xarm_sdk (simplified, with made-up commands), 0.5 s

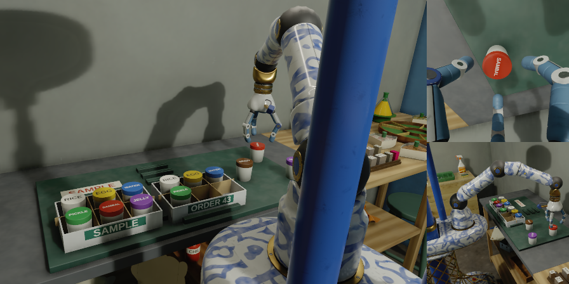R 581 -274 104, 1 1 -100, 77 64 1, 75, tips 0 -46 147, 40 23 147, -39 23 147. Base. Camera -250 398 453, 81 -48 -34, -50 -87 4
arm.set_servo_cartesian([581.1, -274.1, 104.3, 179.4, 0.1, 129.9])
arm.set_gripper_position(451)
arm.move_thumb(0.0, -46.1, 146.8)
arm.move_index(39.5, 22.7, 147.0)
arm.move_middle(-39.2, 22.9, 146.9)
base.move(0.0, 0.0, 0.0)

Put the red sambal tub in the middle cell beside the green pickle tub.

arm.set_servo_cartesian([579.2, -274.8, 80.7, 180.1, 0.0, 130.4])
arm.set_gripper_position(357)
arm.move_thumb(0.0, -37.1, 146.9)
arm.move_index(31.8, 18.1, 147.0)
arm.move_middle(-31.9, 18.2, 147.0)
base.move(0.1, 0.0, 0.0)
